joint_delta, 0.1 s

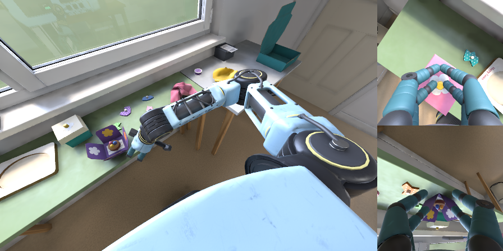R joints 76 32 -91 126 52 -68 -40, 394 37 76, 35 39 -85, -75 66 0, 44, tips 19 -30 131, 19 30 131, -19 30 131, -19 -30 131. L joints 48 88 -40 66 -103 79 -67, 422 712 154, 22 26 -94, 72 -69 -2, 0, tips 19 7 130, 19 -7 130, -19 -13 131, -19 14 131. Torso joints 601. Base. Camera 116 -32 530, 50 -27 -82, -48 -88 0

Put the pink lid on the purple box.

R500500500500500500500501t500500500i500500499m500500500r500499500 L521494526583551590426500t500498499i500503499m500504499r500496499 B500500500
